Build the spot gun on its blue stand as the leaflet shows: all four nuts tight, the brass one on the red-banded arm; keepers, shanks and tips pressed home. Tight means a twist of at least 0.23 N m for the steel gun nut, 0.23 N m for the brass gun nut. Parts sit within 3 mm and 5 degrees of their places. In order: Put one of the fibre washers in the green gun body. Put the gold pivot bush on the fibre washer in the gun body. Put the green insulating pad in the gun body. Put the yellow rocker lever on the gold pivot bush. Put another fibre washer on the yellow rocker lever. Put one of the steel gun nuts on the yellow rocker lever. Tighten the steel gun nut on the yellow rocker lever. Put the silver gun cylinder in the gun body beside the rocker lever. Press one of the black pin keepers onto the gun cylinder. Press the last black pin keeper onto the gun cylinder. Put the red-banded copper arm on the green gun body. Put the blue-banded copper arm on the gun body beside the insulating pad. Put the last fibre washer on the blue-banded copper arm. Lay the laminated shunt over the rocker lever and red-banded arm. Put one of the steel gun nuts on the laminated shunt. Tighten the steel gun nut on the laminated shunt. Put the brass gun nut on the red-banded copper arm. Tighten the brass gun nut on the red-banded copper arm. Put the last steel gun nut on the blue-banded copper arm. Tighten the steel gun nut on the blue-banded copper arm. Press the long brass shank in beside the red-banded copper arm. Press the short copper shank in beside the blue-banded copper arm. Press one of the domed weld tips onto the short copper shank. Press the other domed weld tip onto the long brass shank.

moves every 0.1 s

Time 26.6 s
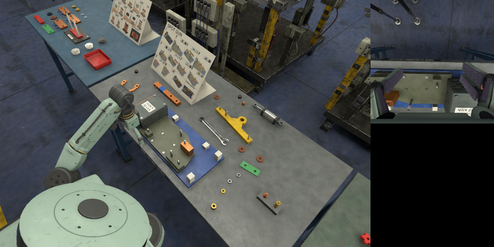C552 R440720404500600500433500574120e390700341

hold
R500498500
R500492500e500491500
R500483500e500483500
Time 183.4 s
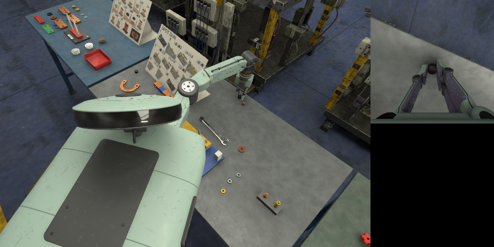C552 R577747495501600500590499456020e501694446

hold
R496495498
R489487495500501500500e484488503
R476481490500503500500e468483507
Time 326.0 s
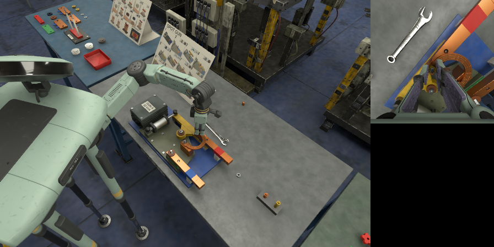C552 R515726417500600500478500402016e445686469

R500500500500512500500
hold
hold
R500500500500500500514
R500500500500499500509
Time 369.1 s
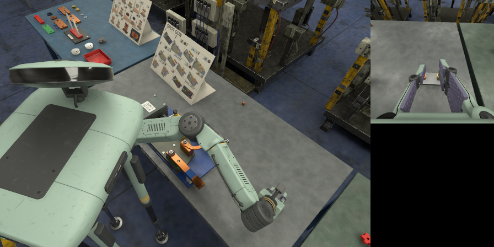C552 R584720337555565553569500428030e506677383

B502477500
B502484500
B501492500
hold
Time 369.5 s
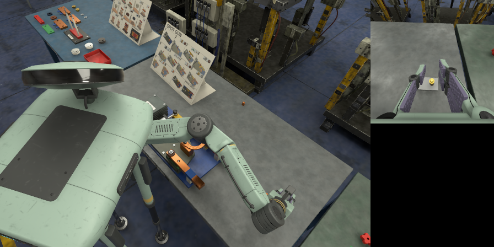C552 R592721335555565553569500428030e514677382

hold
hold
hold
hold
hold
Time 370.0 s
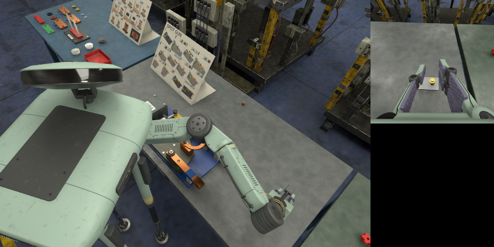C552 R591720336555565553569500428030e513677382

R499510499
R499520499
R499525499
R499523499
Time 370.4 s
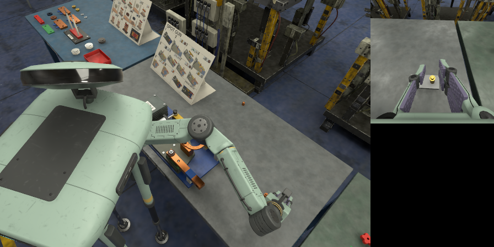C552 R591726335555565553569500428030e515680382

R499521498
R500518498
R500514499e501504499
R499511500
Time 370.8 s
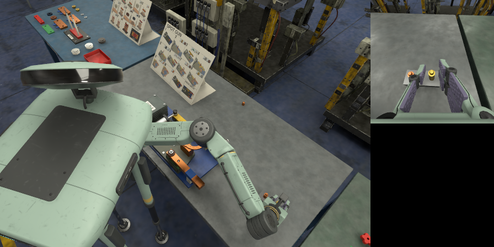C552 R591735335555564553569500428030e516684382

R499506500
hold
hold
hold
R500500500500500500477
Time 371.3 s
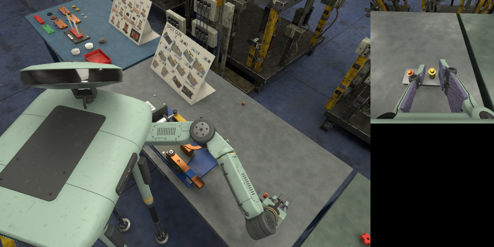C552 R591736335555564553569500428030e516685382

hold
hold
hold
hold
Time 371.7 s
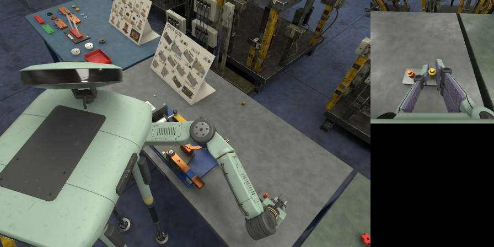C552 R591737335555564553569500428015e516685382

hold
hold
hold
R500494500
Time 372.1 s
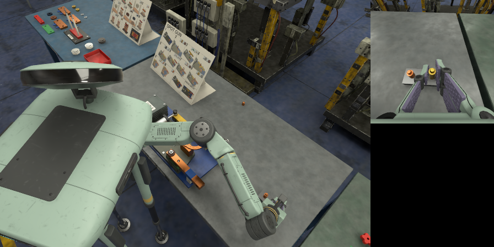C552 R591736335555564553569500428014e516685382

R500484500
R499476501498498498500
R496474502495495496500
R491477504491490492500
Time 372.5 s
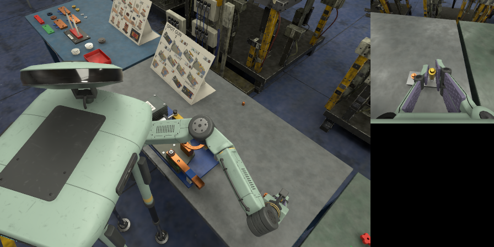C552 R590727335555565552573493432014e515681383

R485483508486484488500e497487514
R481488511482480485500
R480492512481479485500
R479495512481478485500
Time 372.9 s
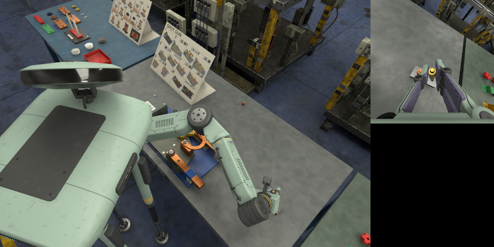C552 R582722339555566551583465456014e514677391

R479497512482478485500
R479498512482477485500e498498519
R478499513481477486500
R478500512481478486500
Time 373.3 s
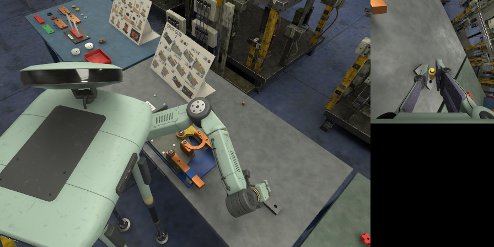C552 R572721345554568550578437503014e513676400

R479501512482478486500
R479501512482478486500e499503517
R478501512482478486500e494492516
R478501513482477487500e494492516
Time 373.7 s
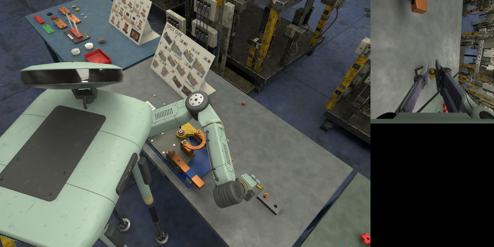C552 R562721350553570548555428543014e512676408

R479501512482477487500e496497516
R478502512482476486500e492490516
R478502513482477487500e492491514
R478501513482477487500e494498517
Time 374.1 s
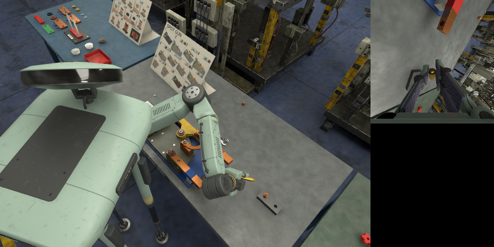C552 R554722355552571547525435572014e509673415

R478502512482476487500e497504517
R478503512482476487500e494497515
R479502512482476487500e490489514
R478502512482476487500e491493515
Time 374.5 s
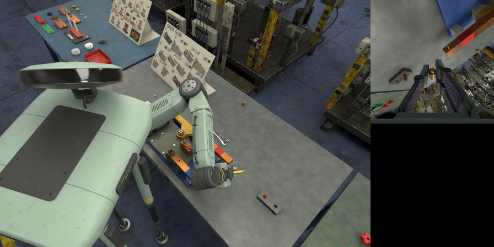C552 R544723360550574545484456589014e506671422

R479503512483476488500e494501515
R479504512483476488500
R479503512483476488500
R480505511485478489500e494500513
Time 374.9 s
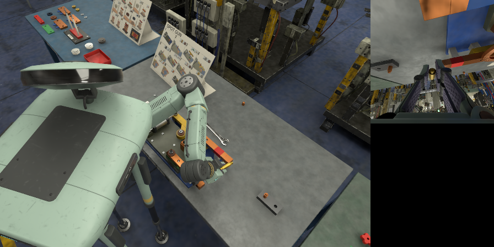C552 R534724366549576543444489582014e504673429

R483509510489484492500e490490509
R488509507494490495500e491488505
Re496494502
R499501500499499500500
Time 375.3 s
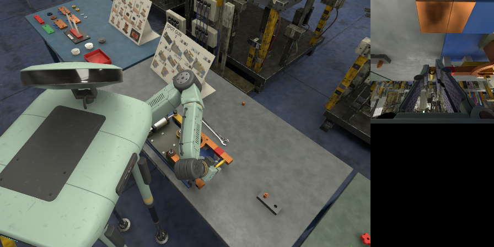C552 R530727368548576543434500575014e501669432

hold
hold
R500501500
R500504500
R500505500
